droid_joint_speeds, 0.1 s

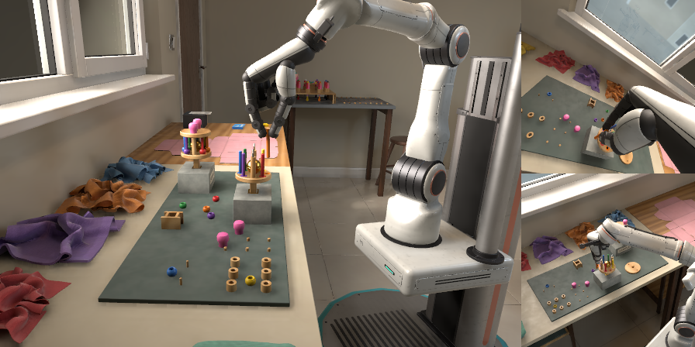R joints -24 -12 97 -54 85 30, 529 111 243, 0 1 -100, 89 -45 0, 0, tips 21 54 176, 23 78 178, 9 63 89, -14 60 80, -31 59 73. Torso joints 244. Base. Camera 745 937 410, -23 -93 -30, -97 23 1

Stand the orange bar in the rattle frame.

[0.45, -0.25, 0.15, 0.16, -0.04, -0.27, 1.00, 0.000, 0.000, 0.000, 0.000, 0.000, 0.000, 0.000, 0.000, 0.000, 0.000, 0.000, 0.000, 0.000, 0.000, 0.000, 0.000, 0.000, 0.000, 0.00]
